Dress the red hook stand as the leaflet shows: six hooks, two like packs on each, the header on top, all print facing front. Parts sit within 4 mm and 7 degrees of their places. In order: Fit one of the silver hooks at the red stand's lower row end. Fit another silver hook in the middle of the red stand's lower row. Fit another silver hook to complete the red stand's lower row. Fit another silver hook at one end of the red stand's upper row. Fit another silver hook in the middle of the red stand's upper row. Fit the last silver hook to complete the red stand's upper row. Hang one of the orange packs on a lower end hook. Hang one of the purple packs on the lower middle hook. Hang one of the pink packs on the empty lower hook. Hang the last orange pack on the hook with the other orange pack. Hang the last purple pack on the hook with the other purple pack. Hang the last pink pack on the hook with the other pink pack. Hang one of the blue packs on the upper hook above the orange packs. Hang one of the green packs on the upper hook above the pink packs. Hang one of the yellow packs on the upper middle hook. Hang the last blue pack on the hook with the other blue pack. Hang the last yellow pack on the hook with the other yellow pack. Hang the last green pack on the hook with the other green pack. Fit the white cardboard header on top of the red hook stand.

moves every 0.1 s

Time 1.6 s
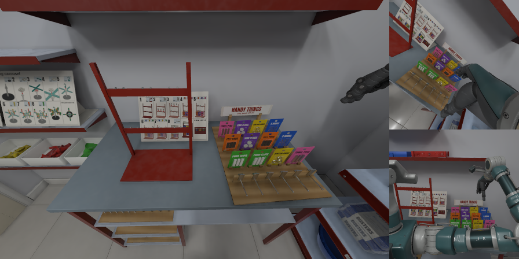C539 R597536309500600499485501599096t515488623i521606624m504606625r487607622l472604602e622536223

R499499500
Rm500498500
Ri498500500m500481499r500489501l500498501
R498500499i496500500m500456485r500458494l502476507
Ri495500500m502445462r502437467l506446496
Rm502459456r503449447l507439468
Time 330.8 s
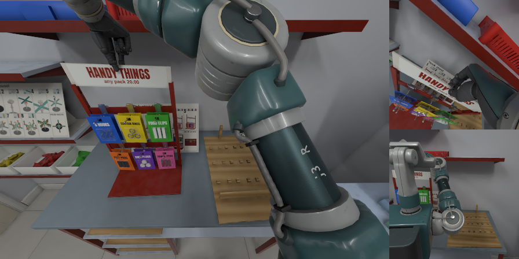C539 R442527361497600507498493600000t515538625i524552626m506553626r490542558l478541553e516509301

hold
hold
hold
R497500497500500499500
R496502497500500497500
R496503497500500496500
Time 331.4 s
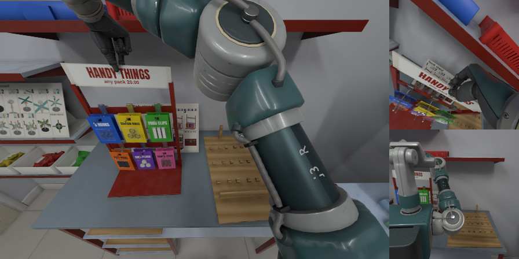C539 R442527361499600507498493600000t515538625i524552626m506553626r490542558l478541553e515509300

R496504497500500497500
R496505498
R497506498
R497506498
R496506498t504510497m500496498
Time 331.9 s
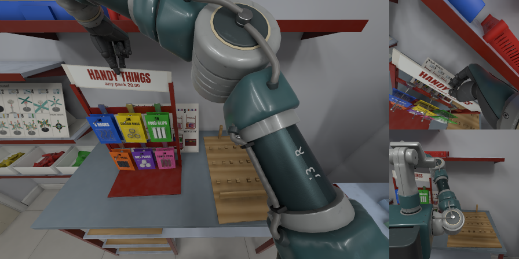C539 R442529361501600507498493600000t514538625i524552626m506553626r490542558l478541553e514510301

R497505498
R498505498
R498505498
R498506498
R498504498
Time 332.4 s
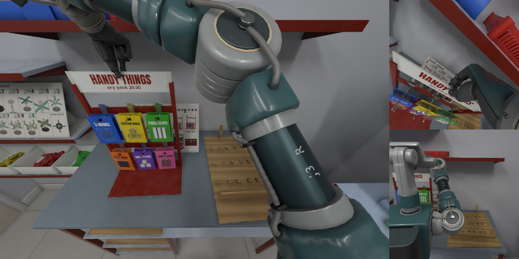C539 R442532361501600507498493600000t514538625i524552626m506553626r490542558l478541553e516511302

hold
hold
R499501498t503507498i499496499m500497499
Rt501502499i500499499m500499499
Rt500499500i500501500m500501500
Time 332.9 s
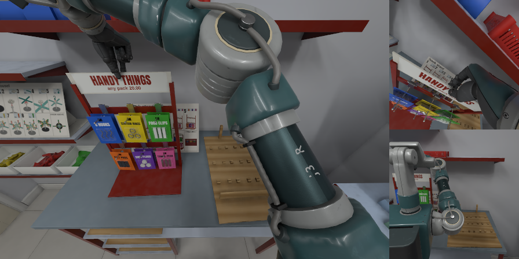C539 R442532361501600507498493600000t515538625i524552626m506553626r490542558l478541553e516511302

R499501499500500499500t500499500i500502500m500501500
Rt500499500i501506501m500502500
Rt500498500i500504500m500503500
Rt500495500i500504499m500506500r500500501l500500501
Rt501492500i501513499m500509500r500500502l500500502
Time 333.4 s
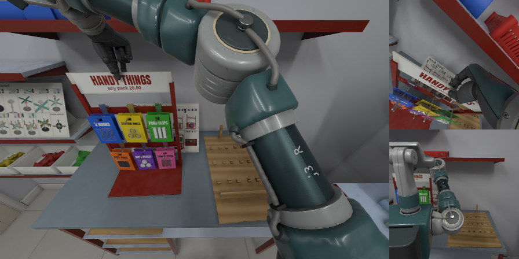C539 R442532361502600507498493600007t514533625i523553626m506558626r490542559l478541553e516511302

Rt501495500i500513499l500498505
Ri500509500r500500502
Rt500500499i500502500r500500502
R500499498t500501499i500499500l500500502
R500498498r500500502l501500502
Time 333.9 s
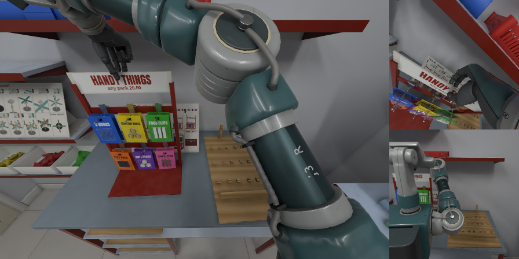C539 R442532361502600507498493600019t515530624i524564625m506564626r490541562l478539558e516511302

R500493498
R500487497r499500502
R500482492
R500482485r500500502
R502485470r500499501
